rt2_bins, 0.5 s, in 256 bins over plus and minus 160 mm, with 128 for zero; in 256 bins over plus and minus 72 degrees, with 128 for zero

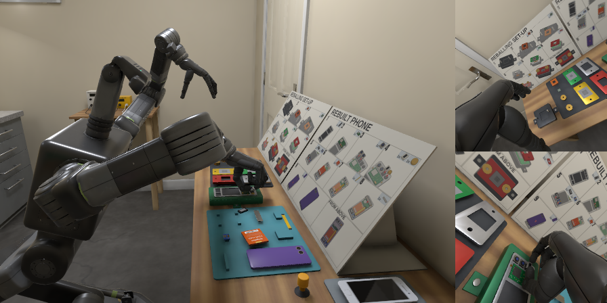R 566 -51 27, 15 -16 -97, 99 -4 16, 2, tips 18 34 106, 19 57 108, 6 44 65, -10 41 58, -21 41 52. L 419 292 271, 0 0 -100, -100 0 0, 96, tips 15 12 123, 21 -106 124, 4 -106 125, -13 -107 122, -28 -104 102. Base. Camera 387 -841 419, 12 94 -31, 99 -13 0

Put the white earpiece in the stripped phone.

0 127 130 125 129 130 129 255 128 128 128 128 128 128 128 128 128 128 128 128 128 128 128 128 128 128 128 128 128 0 128 128 128 128 128 128 128 128 128 128 128 128 128 128 128 128 128 128
